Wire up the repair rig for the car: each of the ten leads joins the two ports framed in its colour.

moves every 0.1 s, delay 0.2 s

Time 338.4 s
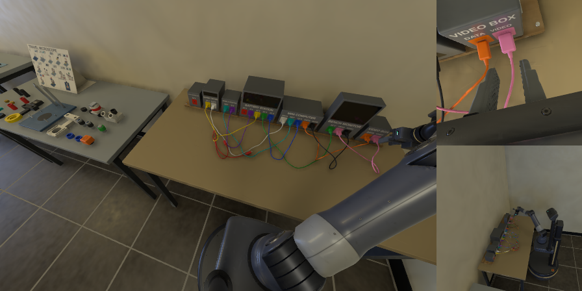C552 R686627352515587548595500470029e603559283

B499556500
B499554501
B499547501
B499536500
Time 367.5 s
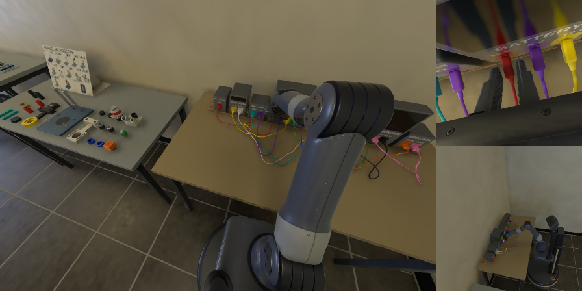C552 R574635399516587547595500469020e554543299

R495483483
R493482477
R494486478
R496491483
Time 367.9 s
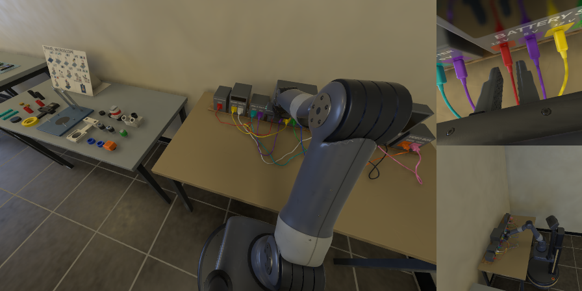C552 R572628391516587547595500469020e552538292

R498496490
R499498496
hold
hold
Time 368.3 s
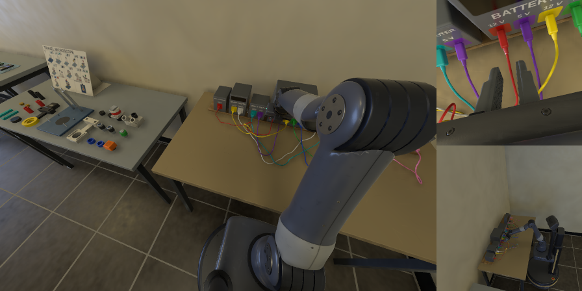C552 R571627388516587547595500469020e551536287

B500499500
B500491500
B501476500
B501461500
B501451500
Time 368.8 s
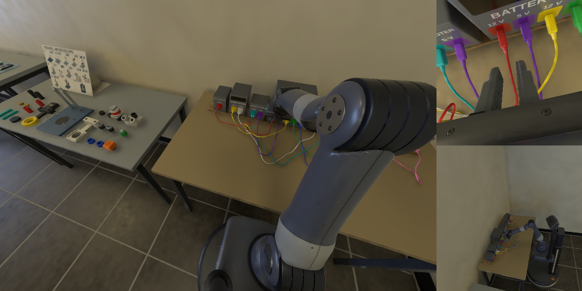C552 R571627388516587547595499469020e552536287

B501447500
B501451500
B501462500
B500477500
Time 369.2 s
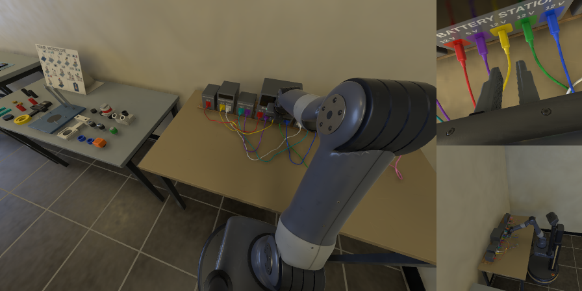C552 R571627388516587547595500469020e553536287

hold
hold
hold
hold
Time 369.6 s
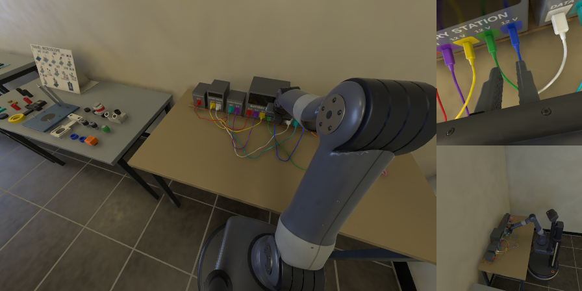C552 R571627388516587547595500469020e551536288

hold
R508499497500500500505
R518499494
R531499491
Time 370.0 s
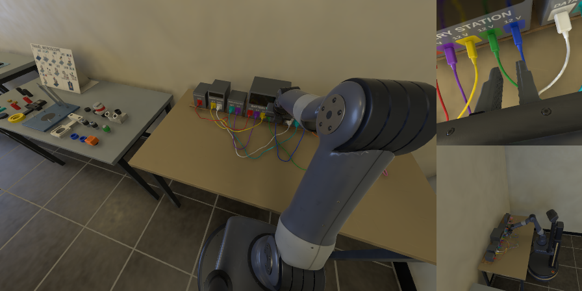C552 R572627388516587547595500469025e552536287

R541499488
R551499485
R556499484
R559499483
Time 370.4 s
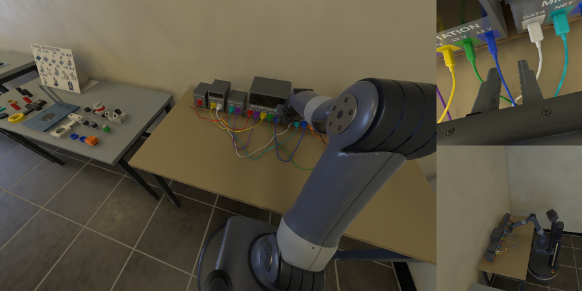C552 R586627384516587547595500469025e557535285

R559499483500500500500
R558499484
R558499484500500500500
R559499483
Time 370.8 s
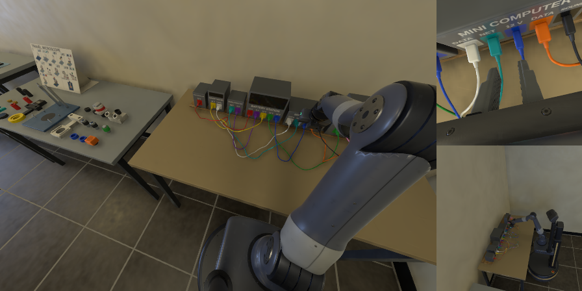C552 R611627377515587547595500469025e567537284

R558500483
R558500483
R559499483
R558499484
